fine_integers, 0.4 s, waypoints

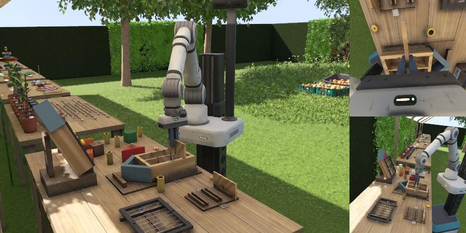R 566 191 163, 0 0 -100, 90 -44 0, 7. Base. Camera 1599 877 594, -81 -53 -25, -54 84 -2
56591,19060,16255,-26681,-16575,30,706,0,0,0

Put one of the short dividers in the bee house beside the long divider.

53645,7858,16311,-26708,-16595,112,7,-20,0,-5
